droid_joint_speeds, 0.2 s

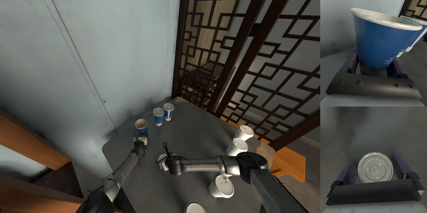R joints 51 37 -91 103 19 -57 -111, 506 -119 781, 56 18 -81, 30 -95 0, 92. L joints 47 -1 -67 36 93 27 138, 733 -10 824, 95 -30 -5, -30 -96 0, 69. Torso joints 368. Base. Camera 240 -21 1523, 71 -19 -68, -26 -97 0

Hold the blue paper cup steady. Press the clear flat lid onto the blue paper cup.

[0.06, 0.04, 0.01, 0.11, 0.07, -0.08, -0.02, 0.12, 0.00, 0.00, 0.00, -0.01, 0.00, 0.00, 0.01, 0.29, 0.000, 0.000, 0.000, 0.00]
